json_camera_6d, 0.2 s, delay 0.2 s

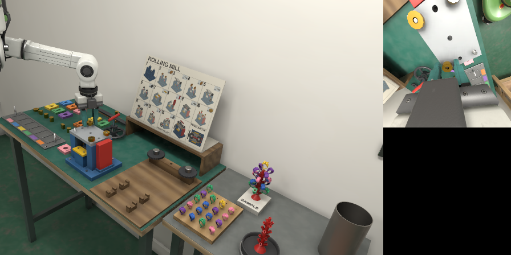R -411 -22 1211, -12 88 46, -82 17 -54, 33. Base. Camera 741, 12 -88 -46
{"arm": {"position": [-0.411, -0.022, 1.211], "rotation": [0.553, 0.440, -0.707, -0.825, 0.171, -0.539], "gripper": 0.033}, "base": [0.000, 0.000, 0.000]}

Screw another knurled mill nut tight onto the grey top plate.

{"arm": {"position": [-0.410, -0.022, 1.211], "rotation": [0.986, 0.160, -0.055, -0.122, 0.445, -0.887], "gripper": 0.033}, "base": [0.000, 0.000, 0.000]}
